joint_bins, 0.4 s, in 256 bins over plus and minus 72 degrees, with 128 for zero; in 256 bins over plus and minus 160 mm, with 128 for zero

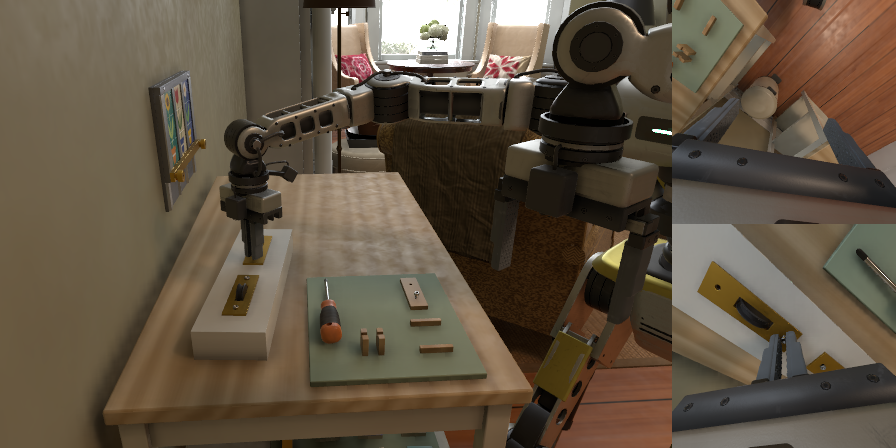R joints 91 61 -103 58 -83 80 160, 496 -510 72, 0 0 -100, -28 96 0, 8. L joints 104 19 -85 83 -78 101 -114, 463 51 249, 0 0 -100, 0 100 0, 110. Torso joints 336. Base. Camera 878 272 483, -54 -75 -39, -81 59 0

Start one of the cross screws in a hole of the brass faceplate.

128 128 128 127 129 129 127 53 128 128 128 128 128 128 128 255 128 128 128 128
